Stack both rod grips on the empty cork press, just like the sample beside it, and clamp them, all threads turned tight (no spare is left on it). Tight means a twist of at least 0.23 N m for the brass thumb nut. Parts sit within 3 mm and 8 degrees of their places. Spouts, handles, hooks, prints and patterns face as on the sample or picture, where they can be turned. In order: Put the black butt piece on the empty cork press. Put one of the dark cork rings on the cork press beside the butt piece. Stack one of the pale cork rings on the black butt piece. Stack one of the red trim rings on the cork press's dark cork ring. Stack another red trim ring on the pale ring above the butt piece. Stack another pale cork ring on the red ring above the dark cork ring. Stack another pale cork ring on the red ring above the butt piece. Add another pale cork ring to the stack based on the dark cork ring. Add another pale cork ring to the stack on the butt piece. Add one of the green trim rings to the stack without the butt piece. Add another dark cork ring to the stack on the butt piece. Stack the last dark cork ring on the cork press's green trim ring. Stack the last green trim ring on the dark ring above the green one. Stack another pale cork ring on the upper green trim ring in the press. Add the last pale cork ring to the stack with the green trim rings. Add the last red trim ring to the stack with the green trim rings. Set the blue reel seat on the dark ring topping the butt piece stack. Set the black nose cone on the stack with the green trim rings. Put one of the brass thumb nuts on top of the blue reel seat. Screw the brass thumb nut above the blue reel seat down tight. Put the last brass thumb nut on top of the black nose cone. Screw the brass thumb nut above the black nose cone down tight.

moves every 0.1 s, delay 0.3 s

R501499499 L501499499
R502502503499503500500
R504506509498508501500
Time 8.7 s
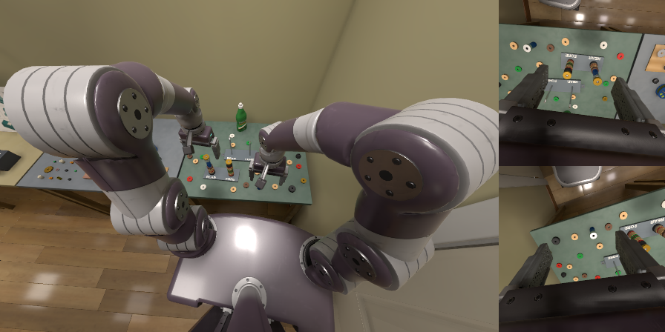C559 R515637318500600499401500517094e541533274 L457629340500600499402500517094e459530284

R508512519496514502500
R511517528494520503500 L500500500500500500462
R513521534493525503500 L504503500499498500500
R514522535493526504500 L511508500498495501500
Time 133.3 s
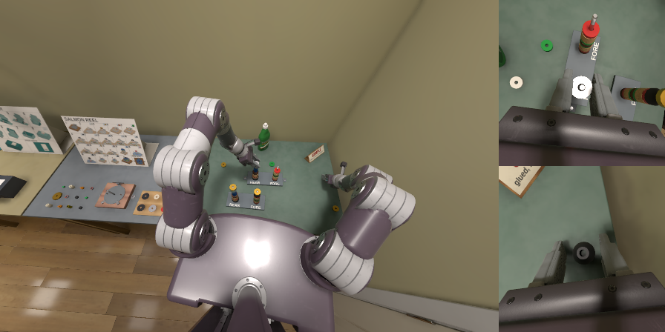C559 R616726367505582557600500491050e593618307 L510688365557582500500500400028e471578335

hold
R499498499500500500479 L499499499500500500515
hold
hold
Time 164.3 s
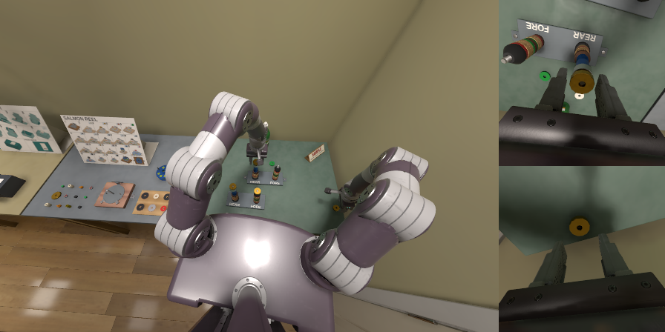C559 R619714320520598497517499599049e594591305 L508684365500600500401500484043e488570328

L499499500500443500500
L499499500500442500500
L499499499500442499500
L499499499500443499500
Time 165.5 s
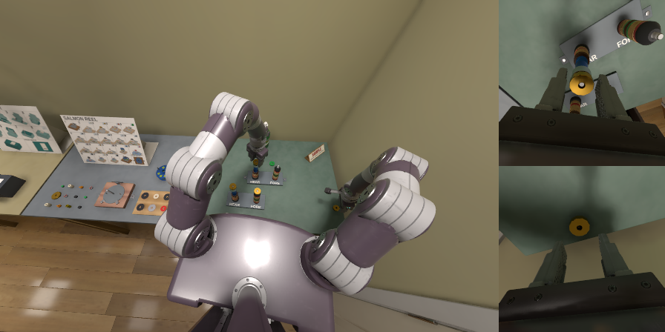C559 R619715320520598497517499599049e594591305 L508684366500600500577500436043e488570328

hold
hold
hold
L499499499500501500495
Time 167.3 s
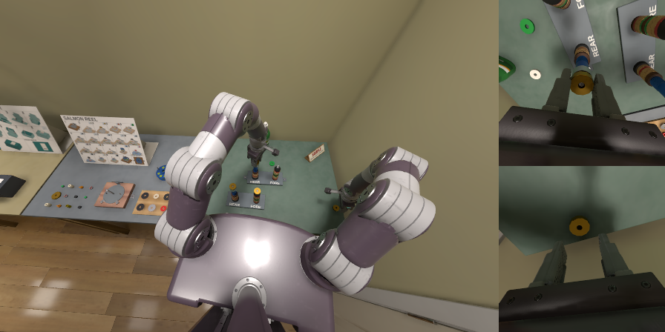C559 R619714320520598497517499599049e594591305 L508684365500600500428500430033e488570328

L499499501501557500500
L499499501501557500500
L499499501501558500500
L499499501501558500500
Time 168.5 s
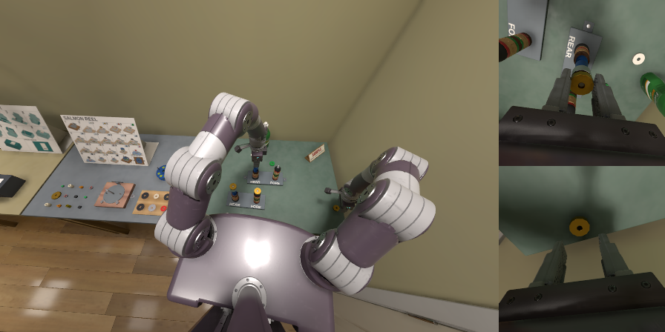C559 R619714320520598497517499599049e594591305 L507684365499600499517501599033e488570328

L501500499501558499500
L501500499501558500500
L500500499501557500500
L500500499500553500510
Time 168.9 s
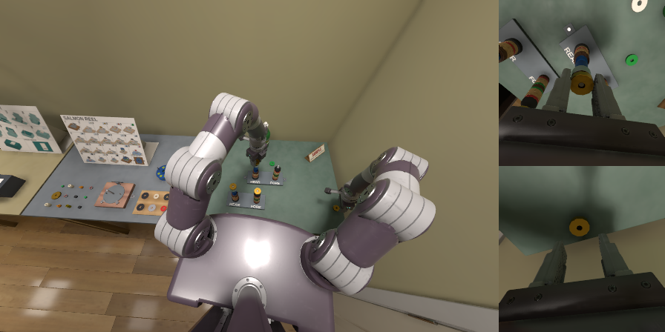C559 R619714320520598497517499599049e594591305 L507684366499600499584501554033e488570328

L500500499500535500500
L499499499500510499500
L498499499500479499500
L498499499500455499500
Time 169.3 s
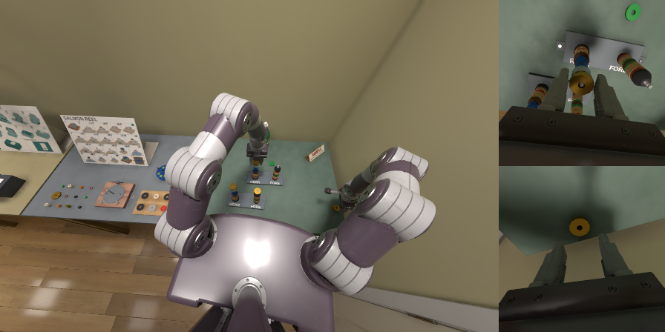C559 R619715320520598497517499599049e594591305 L508684366499600500598501479043e488571328

L499499499500444500500
L499499499500442500500
L499499499500443500500
L498499499500442500500
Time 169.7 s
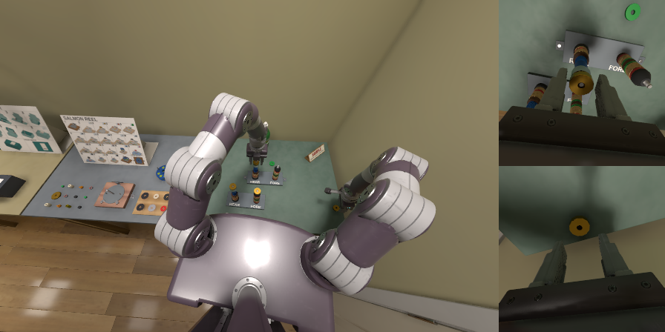C559 R619714320520598497517499599049e594591305 L508684366500600500599500516043e488570328

L498499499500443499500
L498500498500442499500
L499500498500442500500
L499499499500442500500
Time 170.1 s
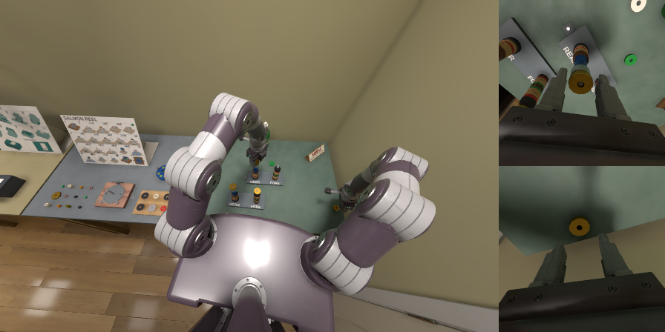C559 R619715320520598497517499599049e594591305 L507684366500600500554500584043e488570328

L499499499500443499500
L499499499500443499500
L499499499500442499500
L500499499499443499500
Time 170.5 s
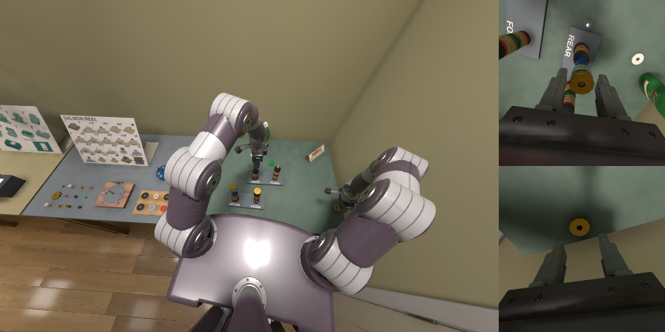C559 R619715320520598497517499599049e594591305 L507684365500600500474500597043e488570328

L499499499499443499500
L499499499500442500500
L499499499500442500500
L500499499500442499500
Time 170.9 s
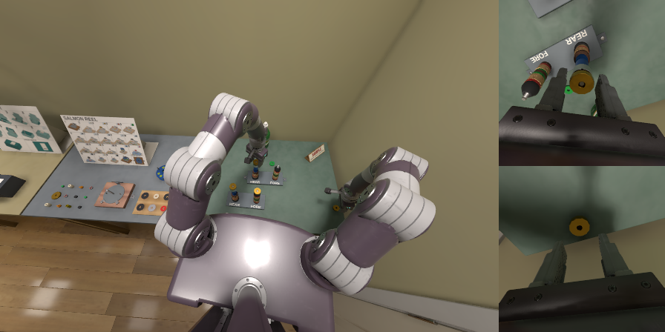C559 R619714320520598497517499599049e594591305 L508684365500600500411500546043e488570328

L499499500500443499500
L499499500500443500500
L499499499500442500500
L499499499500443499500
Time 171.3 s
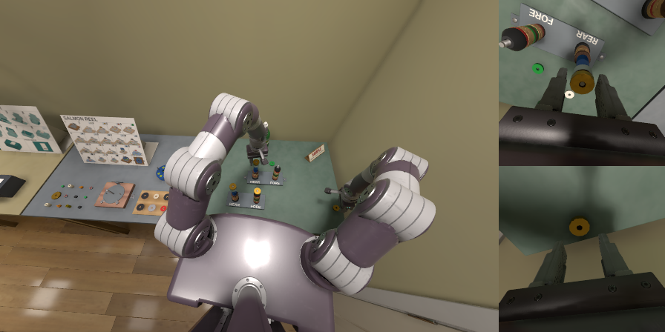C559 R619715320520598497517499599049e594591305 L508684365500600500407500464043e488570328

L499500499500443499500
L499499500500443499500
L499499500500442500500
L499499500500442500500
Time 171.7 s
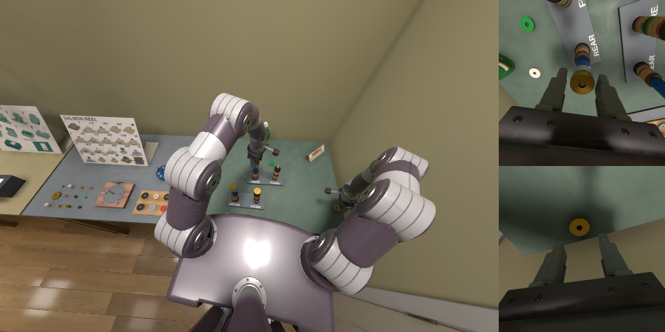C559 R619715320520598497517499599049e594591305 L508684365500600500473500404043e488570328

L499500499500442499500
L499499499500447499500
L498499499500466500500
hold
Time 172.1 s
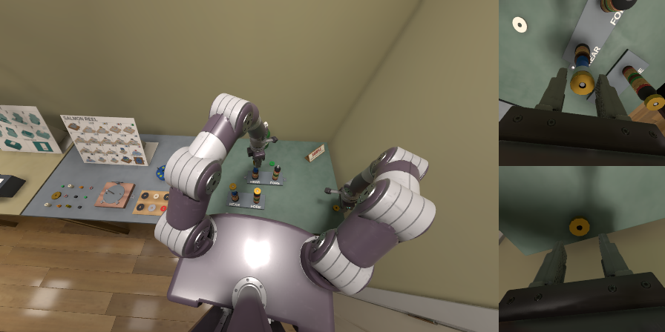C559 R619715320520598497517499599049e594591305 L508684366500600500546500411043e488570328

L499499499500498500500
L499499499500500500485
hold
hold
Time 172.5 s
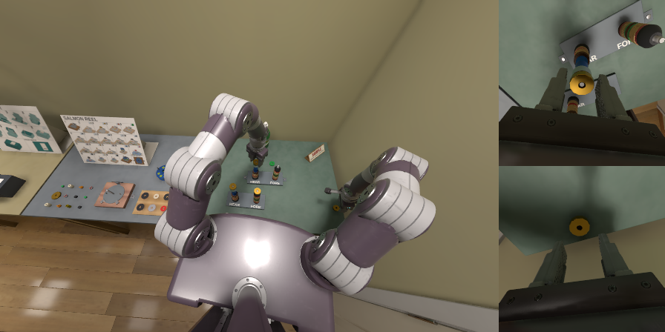C559 R619714320520598497517499599049e594591305 L508684366500600500577500436043e488570328

hold
L499499499500500500494
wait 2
L499500499500522500506
L499500499500544500500
L499500499500553500500
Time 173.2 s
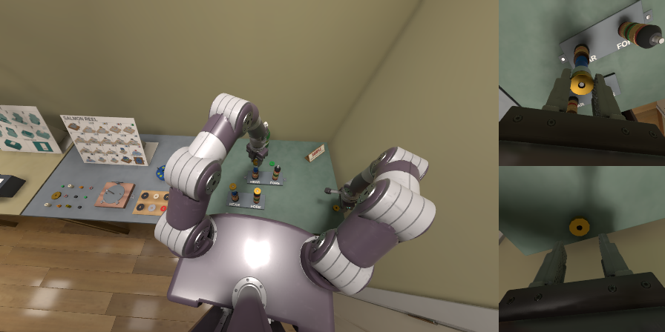C559 R619714320520598497517499599049e594591305 L508684365500600500575500434033e488570328

L499500499501553500500
L499500499501554500500
L498500499501553500500
L498500500501553500500
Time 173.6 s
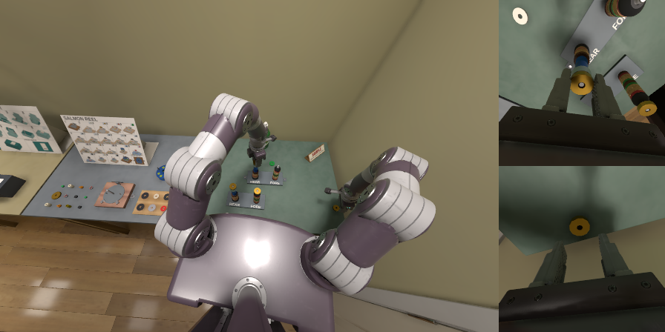C559 R619715320520598497517499599049e594591305 L508684365500600500519500402033e488570328

L498500500501553500500
L498500500501554500500
L498500500501554500500
L498500500501554500500
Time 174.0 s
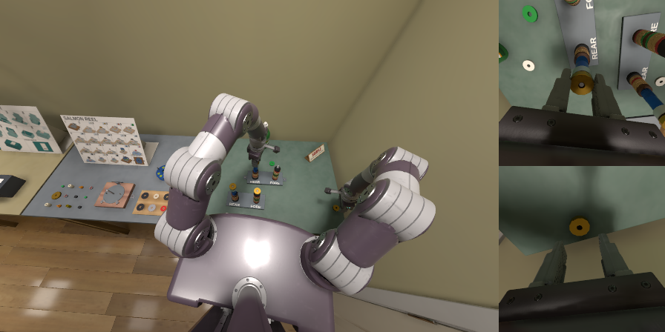C559 R619715320520598497517499599049e594591306 L508684365500600500445500417033e488570328

L498500501501553500500
L499500501501553500500
L499500501501554500500
L499500501501554500500
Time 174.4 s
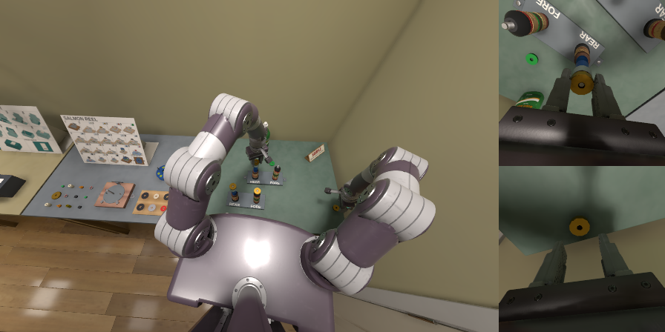C559 R619715320520598497517499599049e594591306 L507684365500600499402500480033e488570328

L499500501501554500500
L499500501501554500500
L499500501501554500500
L500500501501553500500
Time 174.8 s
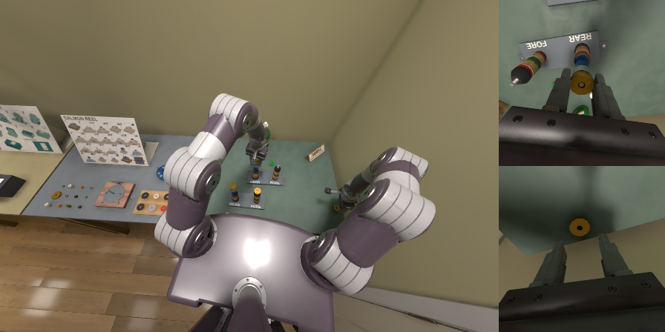C559 R619714320520598497517499599049e594591306 L507684365500600499416501555033e488570328

L500500501501553500500
L500500501501554500500
L500500501501554500500
L500500500501554500500
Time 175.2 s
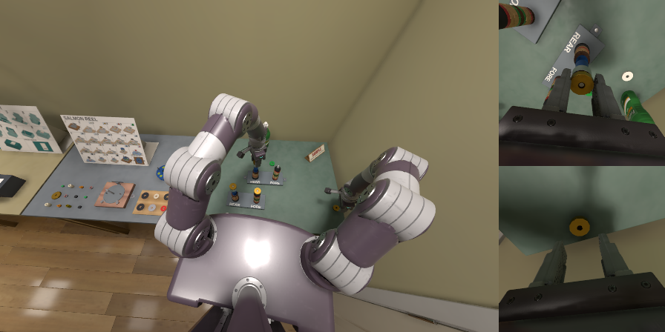C559 R619714320520598497517499599049e594591306 L507684365500600499479501598033e488571328

L500499500501553500500
L500499500501554500500
L500499500501551499500
L500499500501532499500
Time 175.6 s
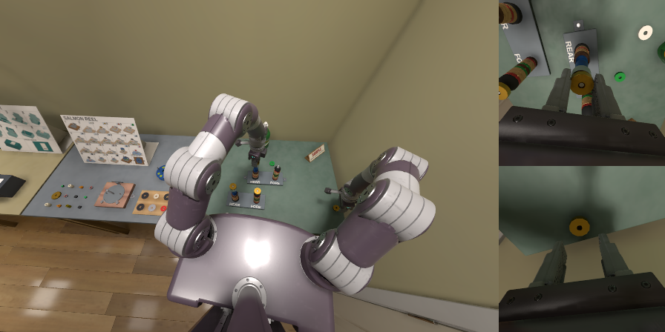C559 R619714320520598497517499599049e594591305 L507684365499600499562501579033e488571328

L500499499501512499500
hold
hold
L500499499500521500500
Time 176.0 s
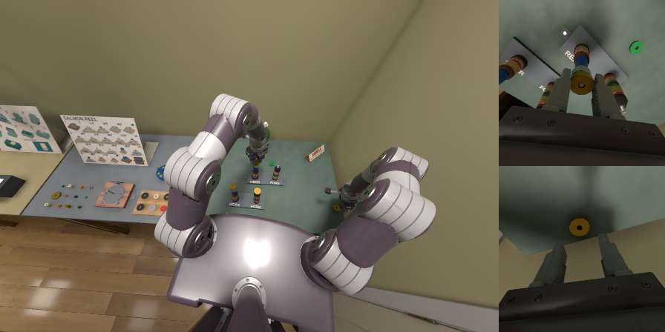C559 R619714320520598497517499599049e594591305 L507684366499600499587501550033e488571328

L500499499500540500500
L500499499500532500500
hold
hold
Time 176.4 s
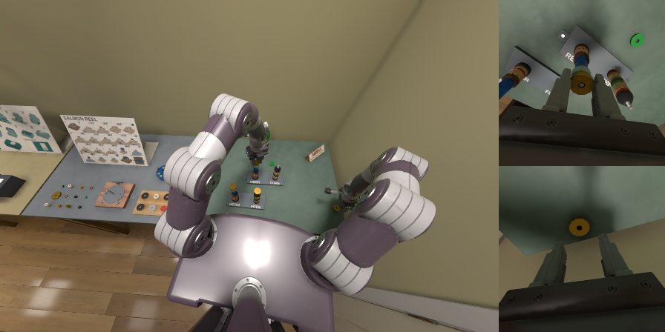C559 R619714320520598497517499599049e594591305 L508684366500600500597501523033e488571328

hold
L500499499500522500504
L500499499500540500510
L500499499500531500500
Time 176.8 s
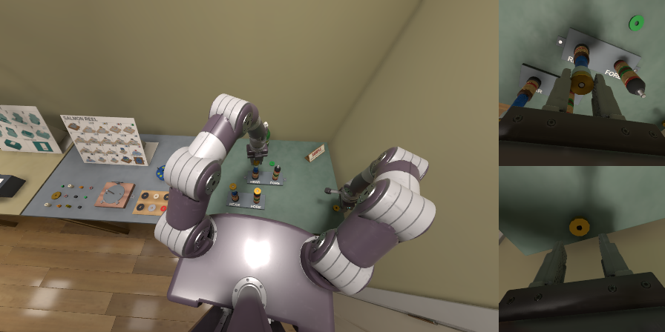C559 R619714320520598497517499599049e594591305 L508684366500600500599500513033e488571328

L499499499500508500500
L498500499500479499500
L498500499500456499500
L498499499500444500500
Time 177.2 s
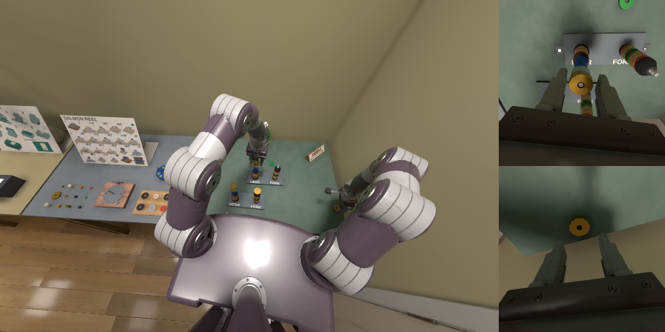C559 R619715320520598497517499599049e594591305 L508684366500600500597500475043e488571328

L498499499500442500500
L499499499500443500500
L499499499500443500500
L499499499500443500500
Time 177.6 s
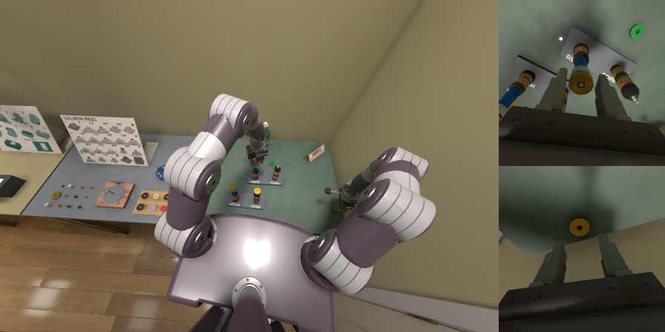C559 R619714320520598497517499599049e594591305 L507684366500600500589500545043e488571328

L498499499500442499500
L498499499500442499500
L499499498500443499500
L499500498500443500500
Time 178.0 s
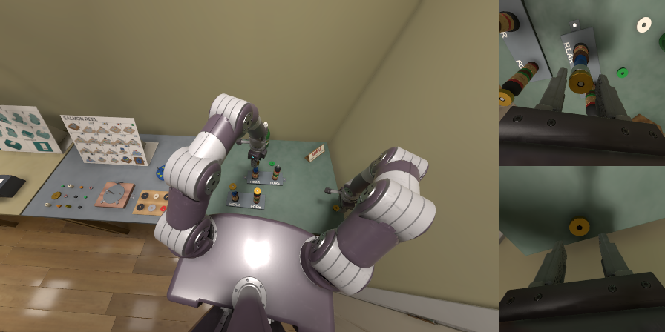C559 R619715320520598497517499599049e594591305 L507684366500600500526500597043e488571328

L499500499500443500500
L499499499500443499500
L499499499500443499500
L499499499499442499500
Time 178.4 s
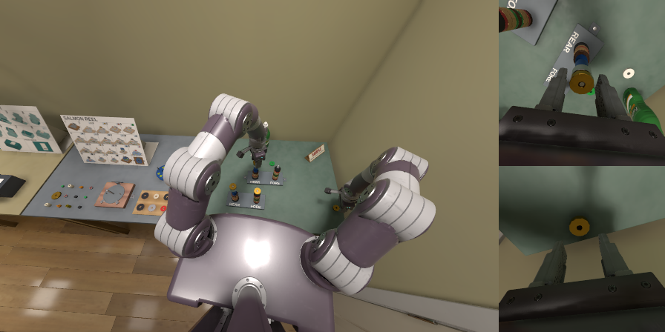C559 R619714320520598497517499599049e594591305 L507684365500600500446500584043e488571328

L500499499499447499500
L499499499500466500500
L499499499500487500500
hold
